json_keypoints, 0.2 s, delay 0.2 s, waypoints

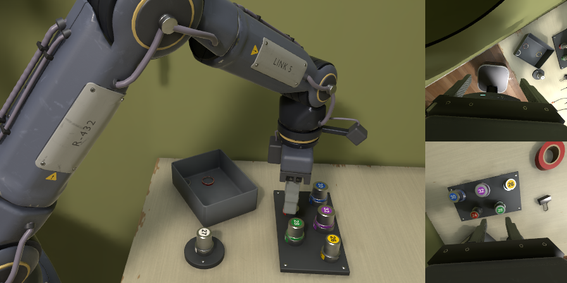R 490 -380 98, 0 0 -100, -88 -47 0, 41. L 445 -11 286, 0 0 -100, 0 -100 0, 110. Camera -46 -632 586, 66 52 -54, 62 -78 0
{"right": {"points": [489.7, -380.2, 218.0, 516.5, -366.0, 98.0, 462.8, -394.9, 98.1]}, "left": {"points": [445.7, -10.9, 406.4, 445.5, -75.8, 286.4, 445.4, 54.2, 286.5]}}

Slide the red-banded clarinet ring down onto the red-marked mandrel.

{"right": {"points": [505.4, -284.2, 224.8, 533.7, -273.8, 104.8, 476.5, -294.8, 104.9]}, "left": {"points": [445.7, -10.5, 406.6, 445.6, -75.6, 286.6, 445.5, 54.4, 286.5]}}
